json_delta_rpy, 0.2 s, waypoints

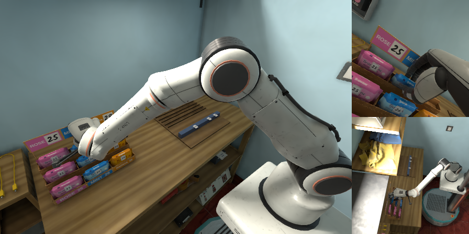R 698 485 964, 44 4 -90, 89 8 44, 21, tips 22 44 176, 33 87 177, 9 85 177, -14 60 80, -31 60 73. Base. Camera 56 459 1493, 65 -48 -59, -57 -82 4

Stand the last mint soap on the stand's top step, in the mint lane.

{"arm": {"position": {"x": 1.1, "y": -0.5, "z": -1.1}, "rotation": {"roll": 0.0, "pitch": 0.6, "yaw": 0.1}, "grip": 0.18, "thumb": {"thumb_x": 0.0, "thumb_y": -0.8, "thumb_z": 0.0}, "index": {"index_x": 0.0, "index_y": 1.3, "index_z": 0.1}, "middle": {"middle_x": 0.0, "middle_y": 4.2, "middle_z": 0.6}, "ring": {"ring_x": -0.3, "ring_y": 0.4, "ring_z": -0.5}, "little": {"little_x": 0.5, "little_y": -0.1, "little_z": 0.0}}, "base": {"forward": 0.1, "left": 0.0, "turn_left": 0.0}}
